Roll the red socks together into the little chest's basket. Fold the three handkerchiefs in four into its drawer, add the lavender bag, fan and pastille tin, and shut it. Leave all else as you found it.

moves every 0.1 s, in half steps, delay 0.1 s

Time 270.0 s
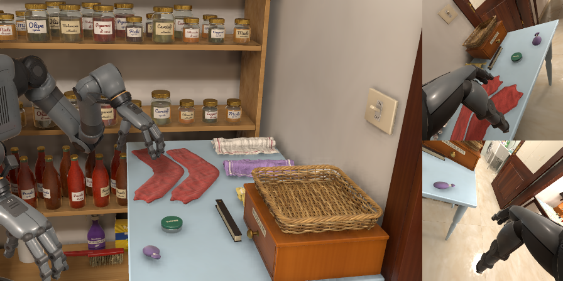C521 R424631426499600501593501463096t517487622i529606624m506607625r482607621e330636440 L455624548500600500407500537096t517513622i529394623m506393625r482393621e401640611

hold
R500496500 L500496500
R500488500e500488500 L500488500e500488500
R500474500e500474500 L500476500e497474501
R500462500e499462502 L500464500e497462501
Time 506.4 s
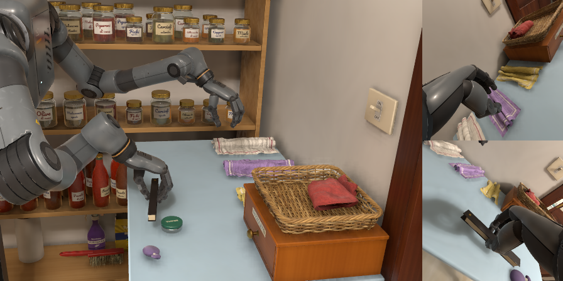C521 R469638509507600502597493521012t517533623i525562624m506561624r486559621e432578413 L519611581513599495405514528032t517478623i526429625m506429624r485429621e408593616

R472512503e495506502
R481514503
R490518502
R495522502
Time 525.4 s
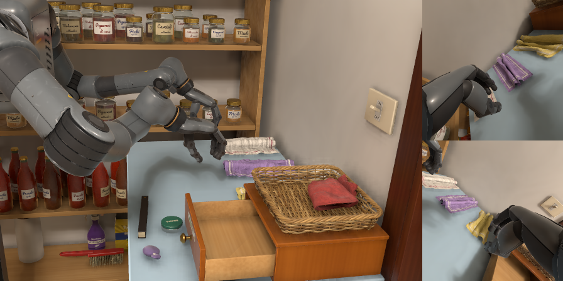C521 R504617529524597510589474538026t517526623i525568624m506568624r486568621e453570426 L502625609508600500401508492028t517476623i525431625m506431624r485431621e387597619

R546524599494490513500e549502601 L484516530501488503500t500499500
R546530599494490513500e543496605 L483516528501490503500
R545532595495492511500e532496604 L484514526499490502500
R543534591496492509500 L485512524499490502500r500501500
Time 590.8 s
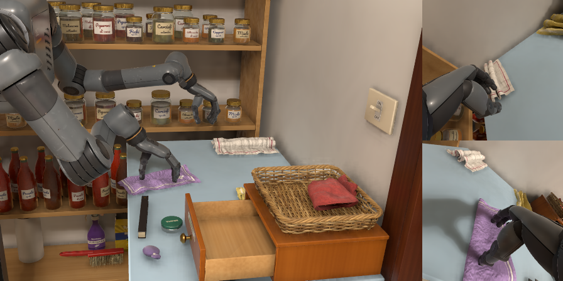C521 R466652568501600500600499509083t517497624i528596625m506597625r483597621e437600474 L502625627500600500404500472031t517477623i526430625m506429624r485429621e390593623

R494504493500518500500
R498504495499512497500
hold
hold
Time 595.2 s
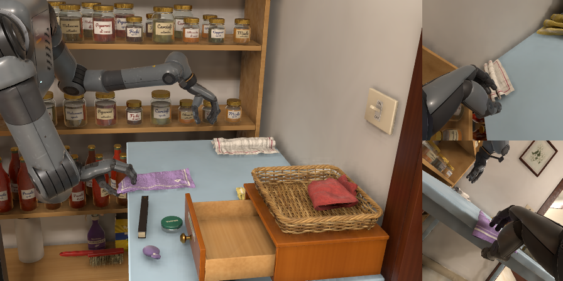C521 R441658560567573514572432514054t517512624i527582625m506582624r484582621e421608472 L502625627500600500404500472031t517477623i526430625m506429624r485429621e390593623

R523502503m500499500r500499500
R512498503t500503500i500497500m500497500r500497500
R500492500t500503500i500498500m500499500r500495500
R495488498499500502500t500507499i500496500m500498500
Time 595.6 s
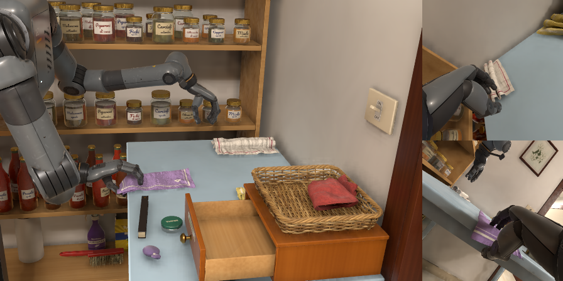C521 R446658561567573514571431514052t517512624i527581625m506582624r484581621e421608472 L502625627500600500404500472031t517477623i526430625m506429624r485429621e390593623

R490486498t501511499i500494500m500497500r500495500
R490484498499500502500t500507499i500496500
R494484499498500504500t500501500i500497500m500496500
R496486500500500504500t500499500i500498500m500499500r500496500
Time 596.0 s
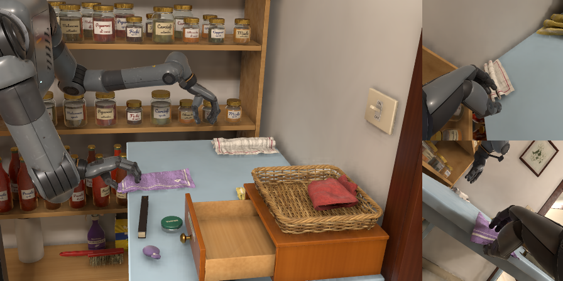C521 R444655561566574513572432515039t517522623i526576625m506578625r485575621e422608471 L502625627500600500404500472031t517477623i526430625m506429624r485429621e390593623

R498490499500500504500t500504500i500496500m500498500r500496500
R498492499498500504500t500503501i500496500m500496500r500495500
R498492499498500504500i500495500m500495500
R498492499500500504500t500503500i500495500m500495500r500496500
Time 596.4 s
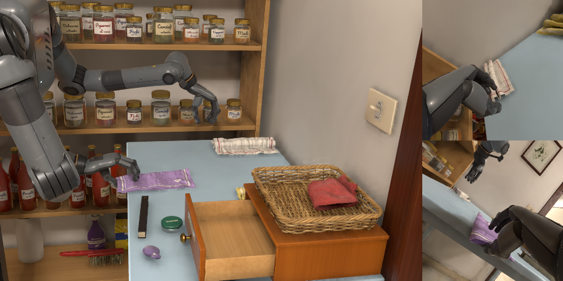C521 R443653561564576513574435515034t517524623i526572625m506576624r485571621e422608469 L502625627500600500404500472031t517477623i526430625m506429624r485429621e390593623

R500492500500500504500i500496500m500495500
R500492500498500505500t500505500i500495500m500495500r500495500
R502492501498500505500m500495500
R502492501499500506500i500495500m500495500r500495500
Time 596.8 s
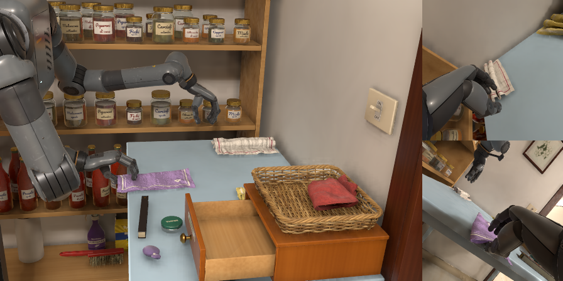C521 R443651561561578512577438516025t517526623i525567625m506569625r486567621e423608468 L502625627500600500404500472031t517477623i526430625m506429624r485429621e390593623

R502494501499500506500t500504500i500496500m500495500
R502496501t500505500i500495500m500495500r500495500
R500498500499500502500t500505500i500496500m500495500
R498500499499500502500t500502500i500498500m500499500r500495500
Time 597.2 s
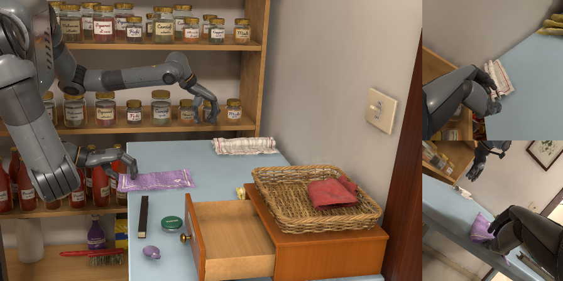C521 R444650561558581512579441516015t517531624i525562625m506563625r486562621e423607467 L502625627500600500404500472031t517477623i526430625m506429624r485429621e390593623

R496502498498500504500t500506498i500496499m500498499r500495500
Rt499505500i500495500m500495500r500495500
Rm500495500r501494500
R498500499i500496500r501494499
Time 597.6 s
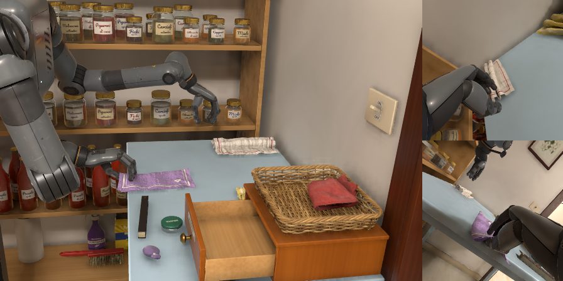C521 R443650561556582511580443517005t517537623i524557624m506560624r487556621e423608467 L502625627500600500404500472031t517477623i526430625m506429624r485429621e390593623

Rt500504500i499494500m500495500r501494499
Rt500505500m500495500r500495500
Rt500506500i499494499m500495500
Rt501508499m500494499
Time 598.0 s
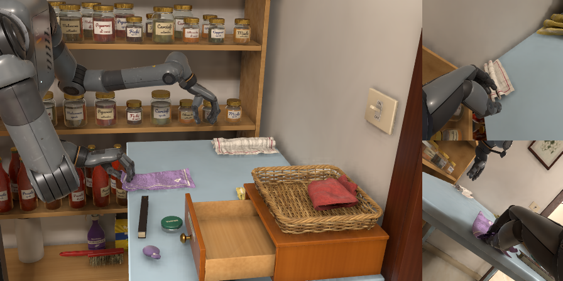C521 R443650561556582511580443516000t516538624i524553626m506554625r487549621e423608467 L502625627500600500404500472031t517477623i526430625m506429624r485429621e390593623

Rt501505499i500496499m500496500
Rt502510497i499494498m500497498
Rt502515496i499491497m500496498
Rt502517494i499490496m500495497
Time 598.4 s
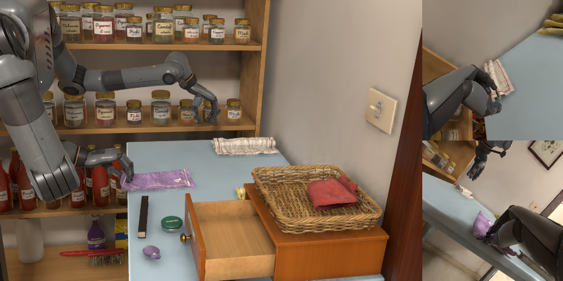C521 R443650561556582511580443516000t516538625i524552625m506552626r487547621e423608467 L502625627500600500404500472031t517477623i526430625m506429624r485429621e390593623

hold
hold
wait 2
R502492501500500504500
R506484501500500511500
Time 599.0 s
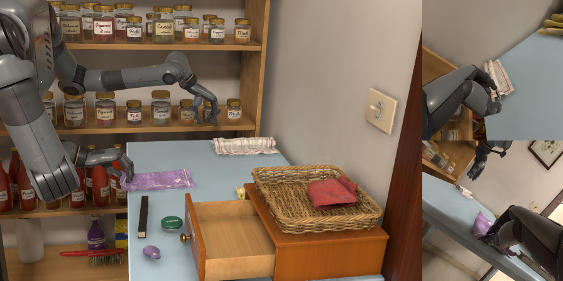C521 R443650561556582511580443516000t515539625i524552625m506553625r487547621e423608467 L502625627500600500404500472031t517477623i526430625m506429624r485429621e390593623

R508476501497500516500
R512472503496500520500
R514470504494500524500
R516470503494500524500e512496497
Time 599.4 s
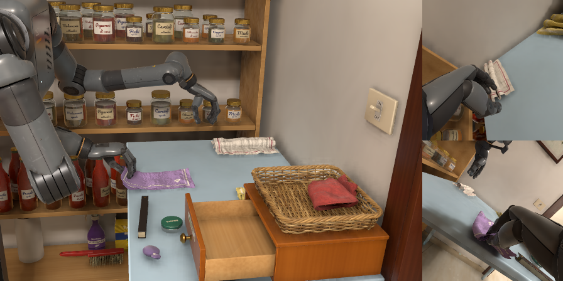C521 R444646561547588510586452517000t515539625i524552625m506553625r487547621e424607465 L502625627500600500404500472031t517477623i526430625m506429624r485429621e390593623

R520468504496500524500e515496500
R525468507495500526500t503516495
R532468508494500528500
R535470509493500530500
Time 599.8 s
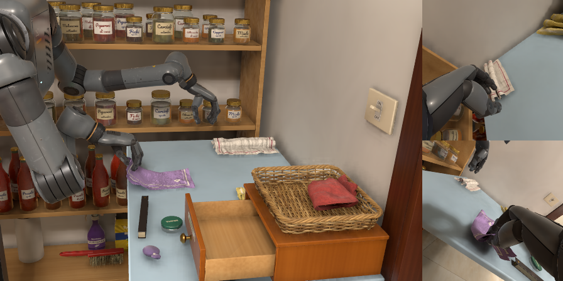C521 R448640562529596506594471519000t515539625i524552625m506553625r487547621e426607465 L502625627500600500404500472031t517477623i526430625m506429624r485429621e390593623

R537476510493500530500
R540482509493500530500
R542488510493500530500
R543490511493500530500
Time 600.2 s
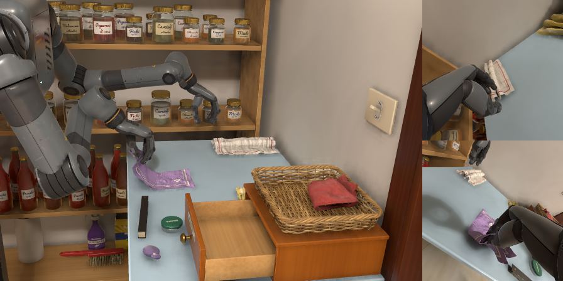C521 R455635564507600501598493521000t515539625i524552625m506553626r487547621e428606469 L502625627500600500404500472031t517477623i526430625m506429624r485429621e390593623

R545492511493500530500e521486531
R545494511493500530500e526482531
R542500510493500530500e533478528
R541506507494500528500e542474523
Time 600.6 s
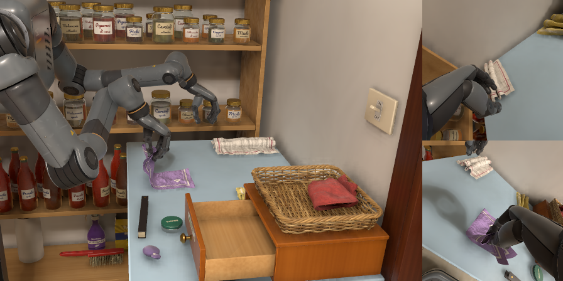C521 R464633566484599496596517521000t515539625i524552625m506553626r487547621e432603476 L502625627500600500404500472031t517477623i526430625m506429624r485429621e390593623

R538510508495500526500e546470519
R536514507496500524500e545468516
R533516508497498523500e542468514
R530516507496500520500e540466513
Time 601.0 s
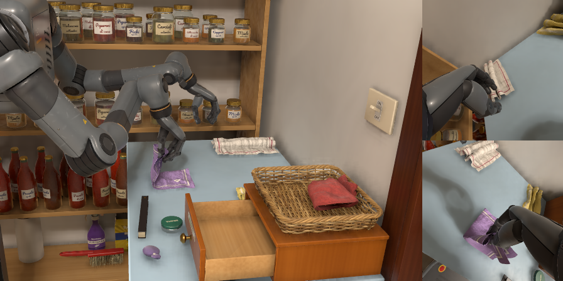C521 R471636568464593492591537520000t515539625i524552625m506553626r487547621e441597480 L502625627500600500404500472031t517477623i526430625m506429624r485429621e390593623

R528518506496500518500e537466514
R531522505497500516500e531468514
R527522503496500514500e520476518
R522520505497500512500e511482520
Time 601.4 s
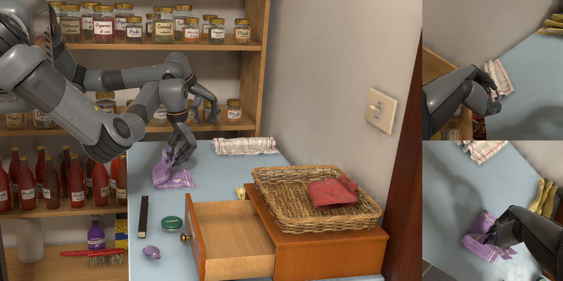C521 R477640569451586488584551520000t515539625i524552625m506553626r487547621e449590483 L502625627500600500404500472031t517477623i526430625m506429624r485429621e390593623

R514514504499500506500
R505506502501500503500
R502502501
R501500498500500500500
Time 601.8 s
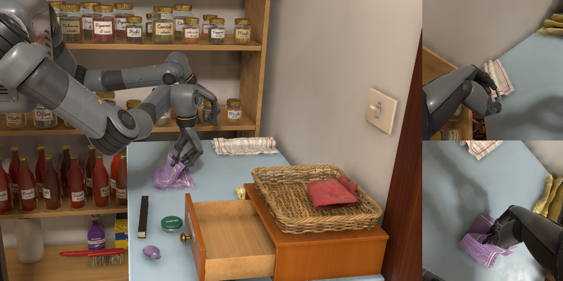C521 R480643570445583487581556519000t515539624i524552625m506553626r487547621e451587487 L502625627500600500404500472031t517477623i526430625m506429624r485429621e390593623

hold
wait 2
R500500500
R504504502499500502500
R508510501498500505500
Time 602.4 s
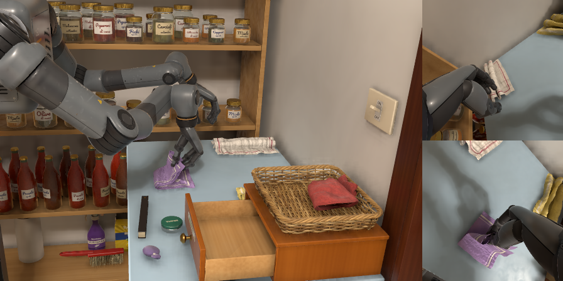C521 R480643570445583487581556519000t515539624i524552625m506553626r487547621e451587487 L502625627500600500404500472031t517477623i526430625m506429624r485429621e390593623

R514516502498500510500
R518520504498500514500e514470528
R520520504496500518500e520456539
R523520503495500522500e515448555
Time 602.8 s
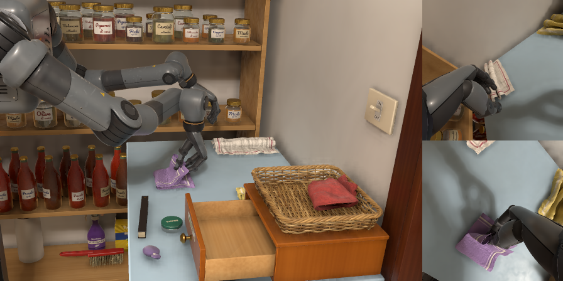C521 R483647570438577485575564518000t515539624i524552625m506553626r487547621e452583491 L502625627500600500404500472031t517477623i526430625m506429624r485429621e390593623

R520514504496500518500t503514496i499491497m500496498r500501500e507454553
R516506503t502508497i500496498m500499498r500504500e502470529
R513502501501502492500t502501499i500503500m500502499r499507500e510492493
R509498500505500478500t502496499i501506500m500505499r499510500e520508456
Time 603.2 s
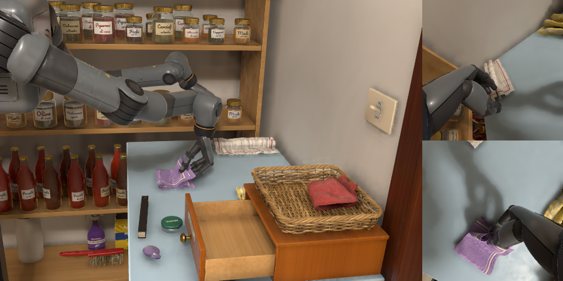C521 R487649571431570483568571516000t515539625i524551625m506554625r487549621e454574501 L502625627500600500404500472031t517477623i526430625m506429624r485429621e390593623

R504498500507500470500t502500499i501508501m500502500r500505500e521516439
R500498500508500467500t502495499i501508498m500506500r499507500
R500498500508500467500t500497500i500504499m500502500r500503500
R502498501508500468500t500494500i500505499m500505500r499506500
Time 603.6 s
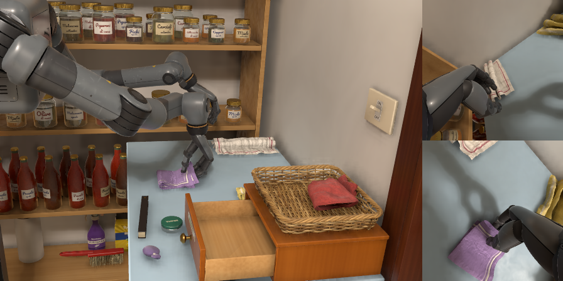C521 R488649571448585488582553520006t517536623i525558625m506558625r486558621e458577491 L502625627500600500404500472031t517477623i526430625m506429624r485429621e390593623

R502500501508500468500
R502502501508500467500t500495500i500505500m500505500r500505500
R500502500508500467500t500496500i500504500m500504500r500504500
R500502500508500468500t500495500i500504500m500505500r500504500e500508476
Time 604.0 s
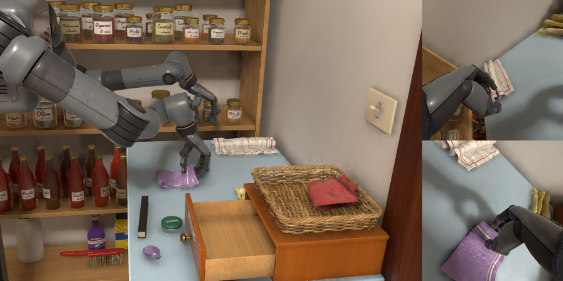C521 R490650572471596493593530522016t517531623i525563624m506563625r486564621e458580483 L502625627500600500404500472031t517477623i526430625m506429624r485429621e390593623

R500502500508500473500t500496500i500504500m500504500r500504500
R502502501505500478500t500496500i500504500m500504500r500504500
R501504498502500486500
R500502500
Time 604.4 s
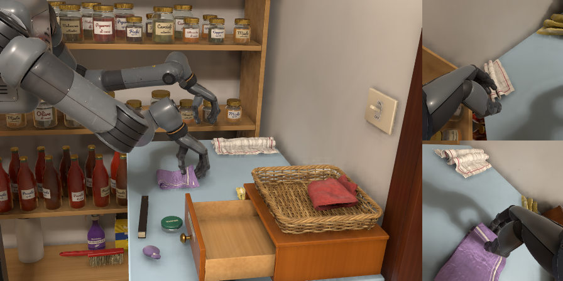C521 R491650572490599497597511522026t517526623i525568624m506568625r486568621e458582479 L502625627500600500404500472031t517477623i526430625m506429624r485429621e390593623

hold
hold
hold
R502484501t500499500i500501500m500501500r500501500
R504470502t500497500i500502500m500503500r500502500
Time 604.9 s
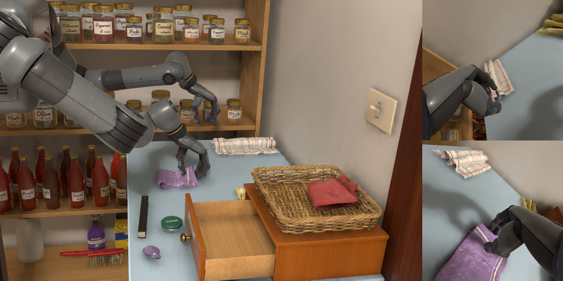C521 R491650572491600497597509523027t517525623i526569624m506569625r485569621e457582478 L502625627500600500404500472031t517477623i526430625m506429624r485429621e390593623

R504466500t500496500i500503500m500504500r500503500
R500470500t500497500m500502500
R483482495t500496500i500504500m500503500r500504500
R461492489e499504482
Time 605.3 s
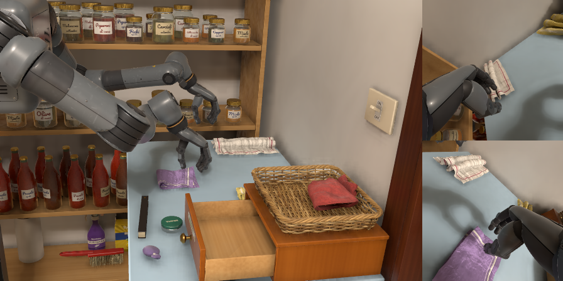C521 R491644572491600498597509523034t517522623i526572624m506572625r485572621e459581478 L502625627500600500404500472031t517477623i526430625m506429624r485429621e390593623

R436500480500502500500t500495500i500504500m500504500r500504500e495512476
R422500478t500498500i500502500m500502500r500502500e489518475
R424502479500502500500t500496500i500504500m500504500r500504500e487520479
R438500486e489514486
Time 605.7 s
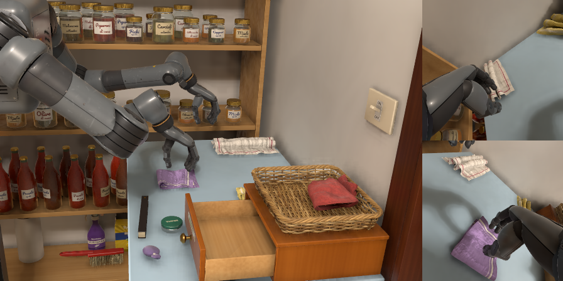C521 R479643568491600498597509522041t516518623i526576624m506576625r485576621e458583473 L502625627500600500404500472031t517477623i526430625m506429624r485429621e390593623

R460510491m500503500
R480518496
R490530498
R492534499
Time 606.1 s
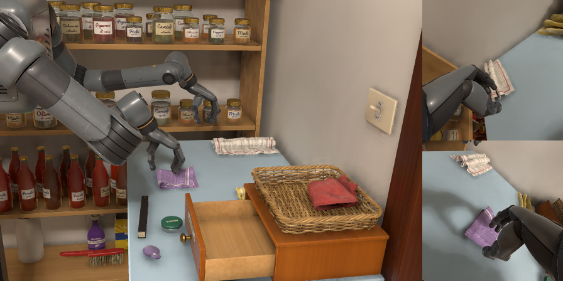C521 R470645566491600498597509521047t516515623i526578624m506579625r485579621e455586471 L502625627500600500404500472031t517477623i526430625m506429624r485429621e390593623

R494530499
R495524498
R496514498
R496504500
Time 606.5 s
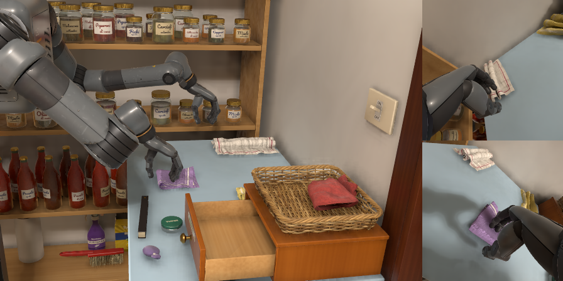C521 R468651566491600498597509521047t516515623i526579624m506579625r485579621e453588471 L502625627500600500404500472031t517477623i526430625m506429624r485429621e390593623

R492502499
R484502497
R474502495
R466502493500500500500e495506496
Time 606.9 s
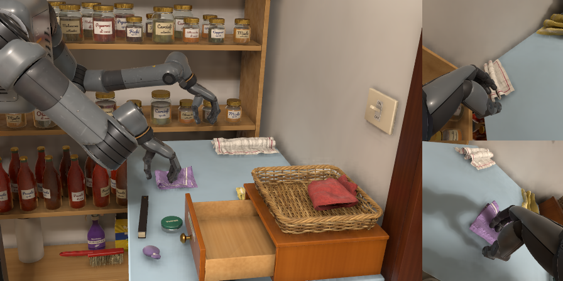C521 R466652566492600498597509521047t516515623i526579624m506579625r485579621e453589471 L502625627500600500404500472031t517477623i526430625m506429624r485429621e390593623

R458502490501502498500e494506495
R455502489i500500501
R454502490
R454504490501500498500
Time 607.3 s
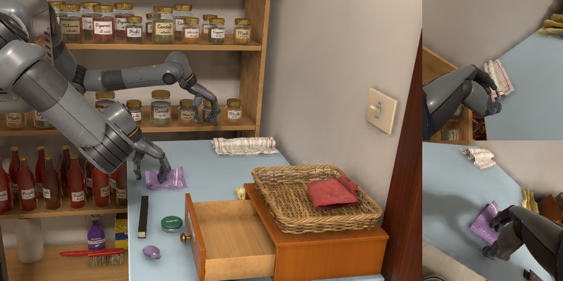C521 R458652564493600499598507520047t516515623i526579625m506579625r485579621e451591470 L502625627500600500404500472031t517477623i526430625m506429624r485429621e390593623

R459504493499502497500i500499500m500499500
R464506493500502496500
R468508492502500490500i500499499
R472510494504500482500e493506506
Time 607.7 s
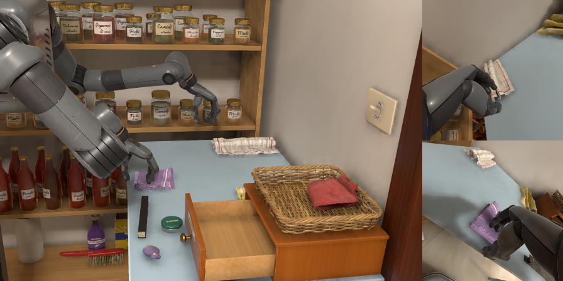C521 R450652563496600499598504520048t516515623i527579625m506579625r485579621e448593470 L502625627500600500404500472031t517477623i526430625m506429624r485429621e390593623

R475512493503500473500e492506514
R476514494506500468500i500499500e486510516
R478514495506500468500e484512517
R478514495505500469500e483510519
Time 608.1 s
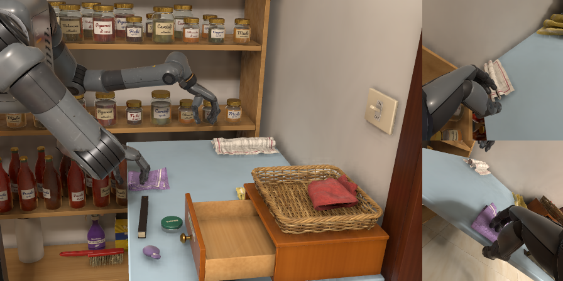C521 R445653562515599503597485519048t516515623i526579624m506580624r485579621e446595472 L502625627500600500404500472031t517477623i526430625m506429624r485429621e390593623

R480514496506500472500i500501500
R484514497506500472500
R487512499506498472500e474518510
R490512498505498474500m500497499e465522504
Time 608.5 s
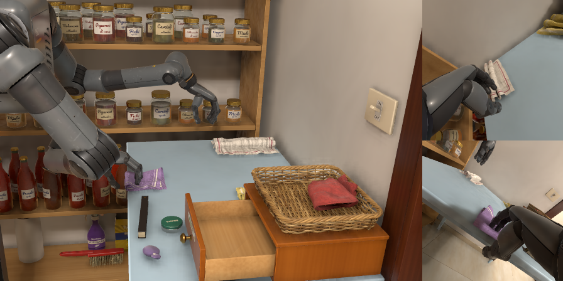C521 R442655561537593507591463518049t516515623i526579624m506581625r485579621e442597476 L502625627500600500404500472031t517477623i526430625m506429624r485429621e390593623

R491512496506500476500i500499500m500497499e461524498
R492510499505500478500m500496499e461522498
R495508498503500484500e470516498
R498506499501500492500m500497500e480510496
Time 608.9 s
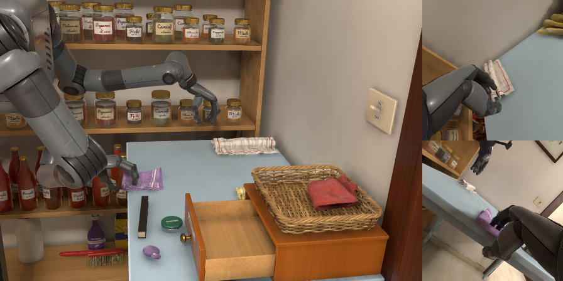C521 R440657561553584511583446516048t516515623i527579624m506580624r485579621e434602476 L502625627500600500404500472031t517477623i526430625m506429624r485429621e390593623

Rm500497500
hold
hold
R497502501m500498500
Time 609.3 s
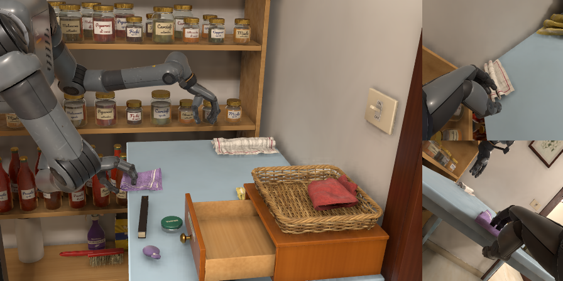C521 R440657561556582511580443516048t516515623i526579624m506579624r485579621e432603476 L502625627500600500404500472031t517477623i526430625m506429624r485429621e390593623

R494502499m500499500r500499500e485508493
R491502500t501504500i500498500r500495500e480510491
R494500499t500502500m500498500r500497500e484508493
Ri500499500m500499500r500496500e488506492
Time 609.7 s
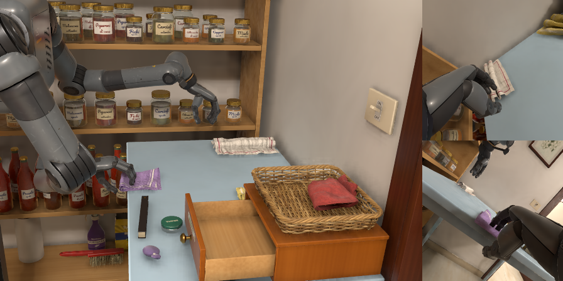C521 R439657561556582511580443516047t517516623i526579624m506580624r485576621e429604475 L502625627500600500404500472031t517477623i526430625m506429624r485429621e390593623

R502498501t500505500i500496500m500498500
R506496501t500503500i500495500m500495500r500498500e491506491
R508494501t500504500r500496500e490506489
R508494501t500503500i500495500m500495500e491504490
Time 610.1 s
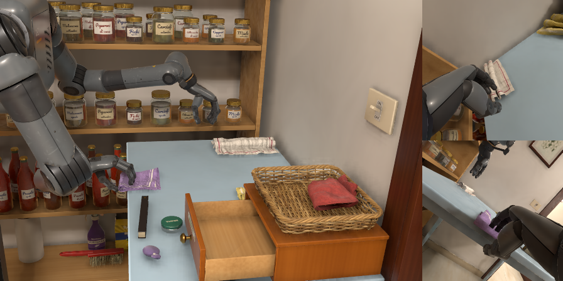C521 R439656561556582511581443516039t517520623i526575625m506576625r485574621e427605473 L502625627500600500404500472031t517477623i526430625m506429624r485429621e390593623

R510496502t500503500i500495500m500495500r500495500e494502493
R512496503t500503500m500495500e500502496
R513496501t500504500i500496500m500495500r500496500e503500497
R510496502t500504500i500496500m500495500
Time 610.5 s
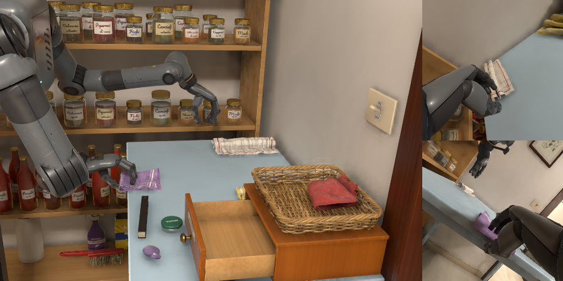C521 R442655561556582511581443516030t517523624i526570624m506570624r485569621e426606471 L502625627500600500404500472031t517477623i526430625m506429624r485429621e390593623

R506496501t500504500i500496500m500495500r500495500
R502494501t500504500i500496500m500495500
R500492500t500504500i500496500m500495500r500495500
R500490500t500504500i500496500m500496500
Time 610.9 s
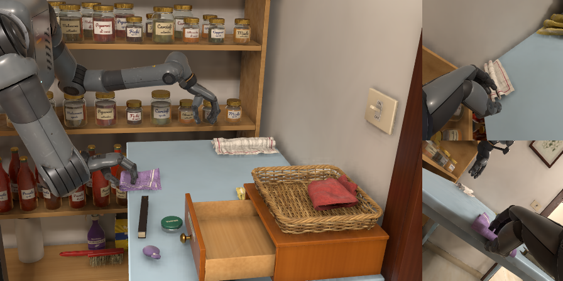C521 R443654562556582511581443516020t517528624i525565625m506564625r486564621e427606471 L502625627500600500404500472031t517477623i526430625m506429624r485429621e390593623

R500490500t500504500i500495500m500495500r500496500
R500490500t500504500i500495500
R500490500t500504500i500495500m500495500r500496500
R500492500t500505500i500496500
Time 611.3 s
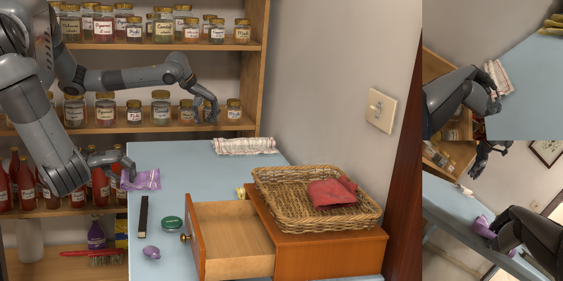C521 R443652562556582511581443516010t517532624i525560625m506559625r486560621e427606471 L502625627500600500404500472031t517477623i526430625m506429624r485429621e390593623

R501494498t500501500i500499500m500499500r500496500
Rt500506498i500497499m500498499r501494500
Rt501511497i499494498m500497499r501494500
Rt501513496i499492498m500496499
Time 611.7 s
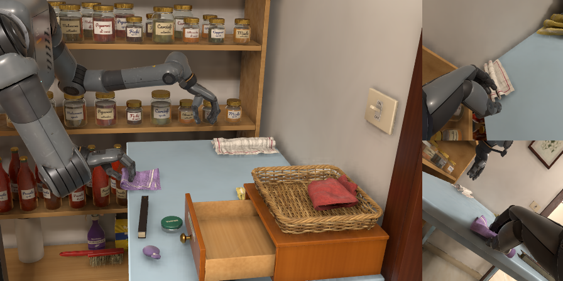C521 R443651561556582511581443516003t517537623i524556624m506556624r487554622e428606470 L502625627500600500404500472031t517477623i526430625m506429624r485429621e390593623

Rt501509497m500497499
R499498502t501509497m500497499r500499499
Rm500497499r500499500
R500500500i499493498r500499500
